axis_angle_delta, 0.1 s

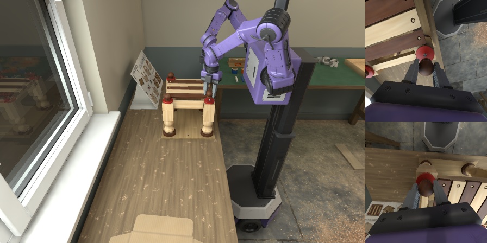R 351 -163 269, 0 0 -100, -25 97 0, 37. L 351 108 291, 1 3 -100, -88 47 0, 36. Base. Camera 472 1174 897, 2 -80 -60, -100 -2 0

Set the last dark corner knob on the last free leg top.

right position: 0.0 0.0 -0.3; gripper: 2.3
left position: 0.0 -1.2 -1.0; rotation: -0.32 0.08 -0.94 2.1; gripper: 2.3
base: 0.0 0.0 0.0
